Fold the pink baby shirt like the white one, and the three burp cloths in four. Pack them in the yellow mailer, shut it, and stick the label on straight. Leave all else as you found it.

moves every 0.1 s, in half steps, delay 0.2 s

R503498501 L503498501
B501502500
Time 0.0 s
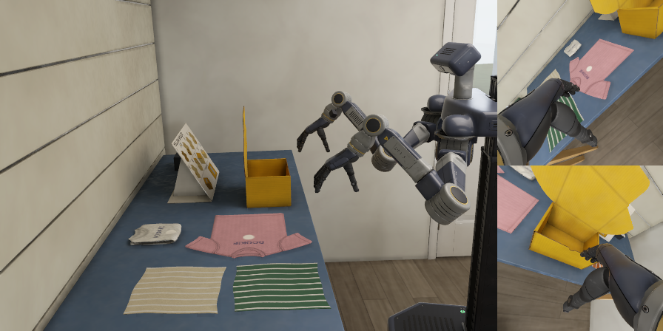C516 R567631739500600500403500523096t515488623i521606624m504606625r487607622l472604602e630628691 L567628610500600500597500477096t515512623i521394624m504394625r487393622l472396602e636626561

B503507502
B506514504
B509521505
B511528506
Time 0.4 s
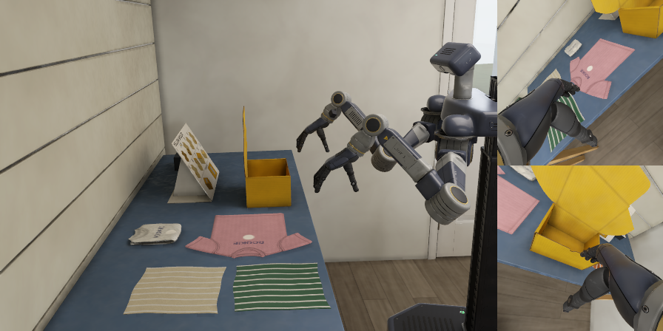C516 R565631736500600500403500523096t515488623i521606624m504606625r487607622l472604602e628628688 L566628607500600500597500477096t515512623i521394624m504394625r487393622l472396602e635626558

B514534508
B516540510
B518545511
R502500499 B520550512
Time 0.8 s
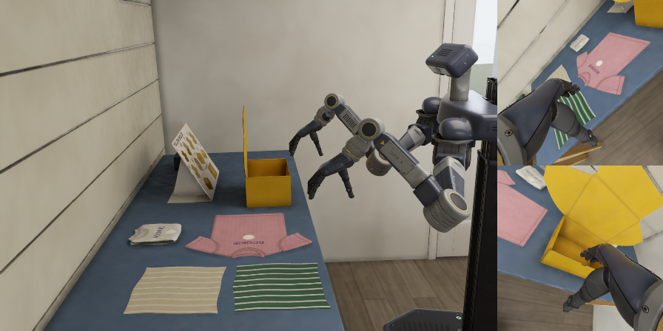C516 R554631720500600500402500520096t515488623i521606624m504606625r487607622l472604602e619628674 L559628591500600500598500480096t515512623i521394624m504394625r487393622l472396602e628626544

B522554513
B524558513
B525561514
B525564515
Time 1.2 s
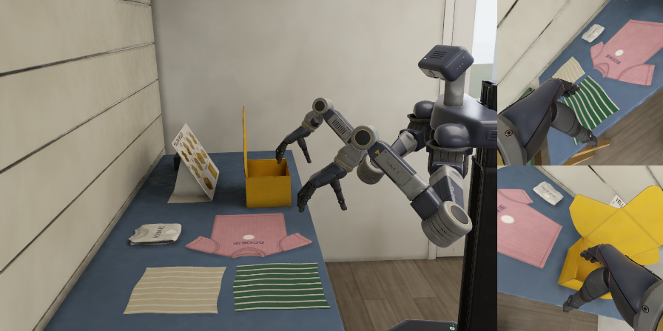C516 R540631697500600500401500517096t515488623i521606624m504606625r487607622l472604602e608628656 L549628568500600500599500483096t515512623i521394624m504394625r487393622l472396602e622626527

B526565516
B526565516
B526565515
B526565515
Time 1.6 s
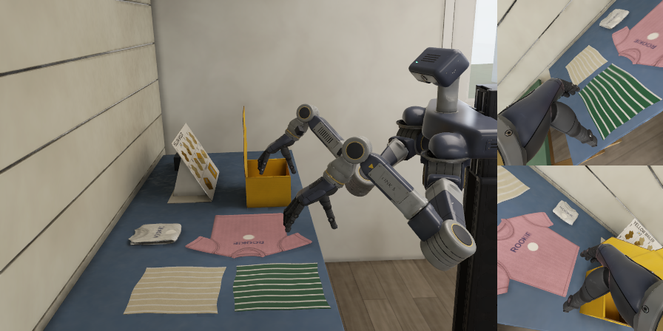C516 R519631660500600500401500512096t515488623i521606624m504606625r487607622l472604602e588628620 L535628532500600500599500488096t515512623i521394624m504394625r487393622l472396602e609626492

B526563515
B524560514
B523557513
B522554513
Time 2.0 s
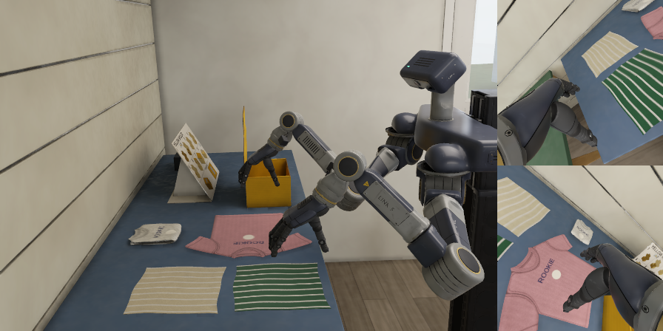C516 R503631628500600500400500507096t515488623i521606624m504606625r487607622l472604602e574628591 L524629500500600500600500493096t515512623i521394624m504394625r487393622l472396602e600626464

B520549512
B517544511
B515538509
B513532508
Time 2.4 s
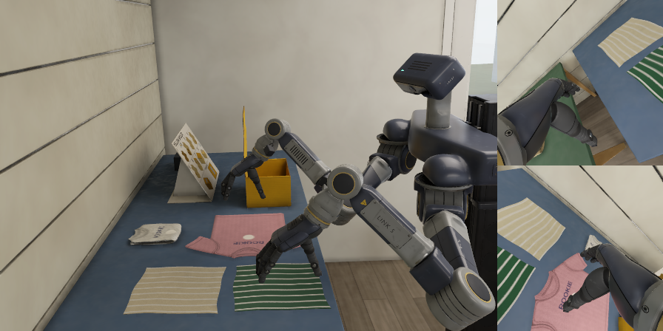C516 R491631601500600500400500504096t515488623i521606624m504606625r487607622l472604602e563628567 L517629475500600500600500496096t515512623i521394624m504394625r487393622l472396602e594626441

B511526506
B508520504
B505513503
B503506502
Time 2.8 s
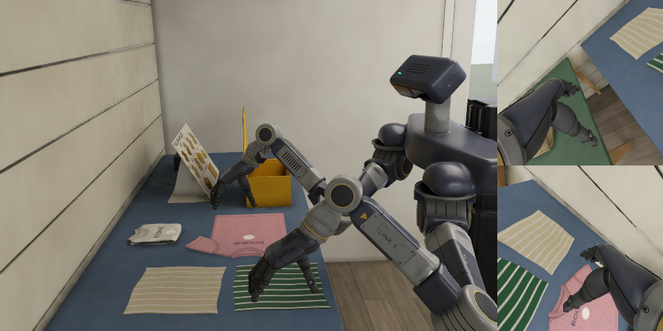C516 R485631587500600500400500502096t515488623i521606624m504606625r487607622l472604602e558628554 L514628461500600500600500498096t515512623i521394624m504394625r487393622l472396602e591626428

hold
hold
hold
hold
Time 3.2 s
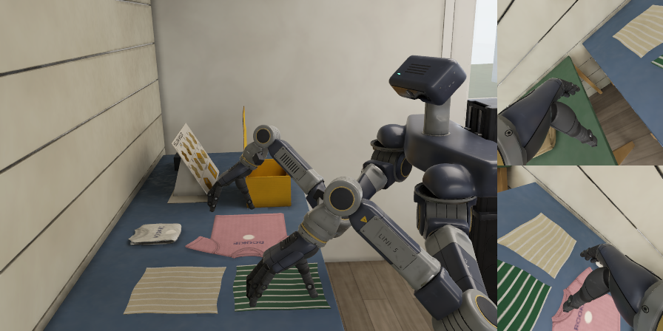C516 R485631585500600500400500502096t515488623i521606624m504606625r487607622l472604602e557628552 L514628459500600500600500498096t515512623i521394624m504394625r487393622l472396602e591626427

hold
hold
hold
R505512502500496500500t500502501i500498501m500498500r500498500l500498501 L494506532500504500500t500498501i500502501m500502500r500503500l500502501
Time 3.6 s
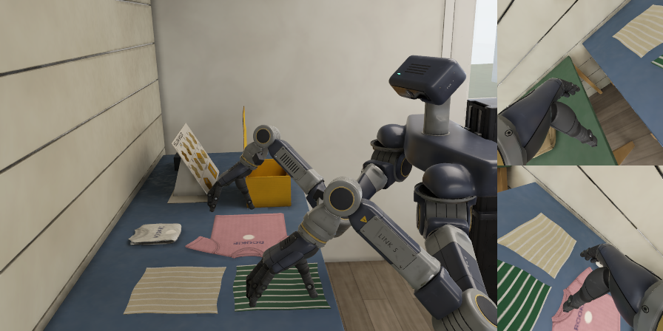C516 R485631585500600500400500502096t515488623i521606624m504606625r487607622l472604602e557628552 L513628459500600500600500498096t515512623i521394624m504394625r487393622l472396602e591626427

R506526500500492500500t500507502i500496501r500495500l500497502 L484514558500510500500t500493502i500504501r500505500l500503502
R506532498500490500500t500503501i500497501m500497500r500497500l500498501 L479518569500512500500t500497501i500503501m500503500r500503500l500502501
R508530497500490500500t500505501i500495501m500495500r500495500l500499501 L479518569500510500500t500495500i500505500m500505500r500505500l500501501
R509530497498488501500i500496500m500495500l500497502 L481518568500510500500t500497500i500504500m500505500l500503502e462500513
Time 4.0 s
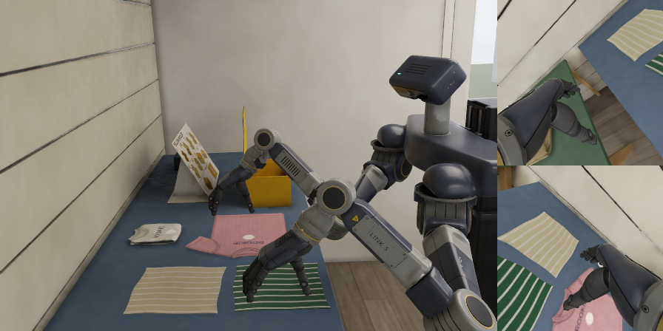C516 R485635584500600501400501497096t515492624i521602625m504604625r488603622l472602604e558632552 L510631469500600500600500493096t515508624i521398625m504396625r488397622l472398604e585627429

R508530499498490501500t500504500i500495500m500495500r500495500l500496502 L483520567500510500500t500496500i500505500m500505500r500505500l500504502e466500512
R508530499500490500500t500503500m500499500r500496500 L482522565499510503500t500497500i500501500m500501500r500504500
R508530499500490500500t500510501i500496501m500497500r500495500l500496502 L480522566501510502500t500487501i500506501m500503500r500505500l500504502
R508530499500490500500t500501500i500497500m500497500r500497500l500498501 L482524565500510500500t500497500i500503500m500503500r500503500l500502501
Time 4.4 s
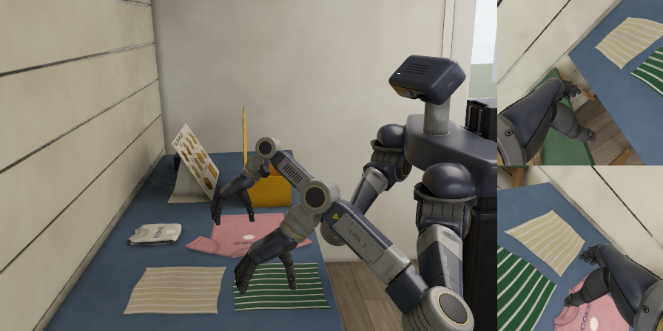C516 R487642584500600500401500489086t515497625i521597626m504599625r488598622l472597606e560636552 L506636483500600500599500485086t515503624i521403625m504401625r488403622l472403606e577628432

R508530499500490500500t500502499i500496499m500495500r500495500l500497501 L482526565500510500500t500497500i500504500m500505500r500505500l500503501
R508530497500490500500t500500499i500498499m500495500 L482528563500512500500i500503499m500505500
R508530497500490500500t500502500i500496500m500495500r500495500l500497501 L484530563500512500500t500497500i500504500m500505500r500505500l500503501e466508524
R506530498500490500500t500505500i500496500m500495500r500496500l500497501 L485530562501510502500i500504500m500505500l500503501e470506523
